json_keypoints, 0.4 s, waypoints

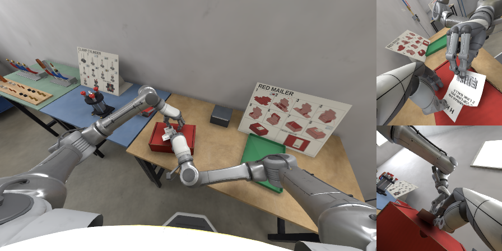R 510 128 113, 74 35 -57, 52 24 82, 0, tips 17 42 134, 26 55 136, 7 53 134, -11 47 60. L 589 136 96, 1 -2 -100, 0 100 -2, 32, tips 15 -27 134, 25 -75 135, 7 -75 135, -11 -43 71. Base. Head 6 50. Camera 130 9 671, 64 7 -77, 11 -99 0
{"right": {"points": [421.1, 86.3, 181.6, 504.9, 125.7, 104.6, 515.3, 130.5, 121.0], "thumb": [17.2, 42.3, 134.0], "index": [26.2, 54.5, 135.8], "middle": [7.0, 53.3, 133.9], "ring": [-11.0, 46.7, 60.2]}, "left": {"points": [588.4, 137.8, 216.4, 589.1, 161.9, 96.1, 588.9, 110.0, 96.9], "thumb": [14.7, -27.1, 133.7], "index": [25.2, -75.0, 134.9], "middle": [6.7, -75.5, 135.3], "ring": [-10.5, -43.4, 71.0]}, "base": [0.0, 0.0, 0.000], "head": [0.106, 0.871]}

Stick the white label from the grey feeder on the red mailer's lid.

{"right": {"points": [421.2, 86.7, 181.8, 505.0, 125.9, 104.6, 515.4, 130.8, 121.0], "thumb": [18.2, 56.2, 129.0], "index": [23.2, 45.5, 132.8], "middle": [6.8, 51.1, 132.6], "ring": [-11.0, 46.8, 60.2]}, "left": {"points": [588.6, 138.4, 211.7, 589.0, 163.1, 91.2, 588.9, 109.0, 92.2], "thumb": [14.6, -25.3, 134.2], "index": [25.2, -75.1, 135.0], "middle": [6.7, -75.6, 135.4], "ring": [-10.6, -43.4, 71.8]}}
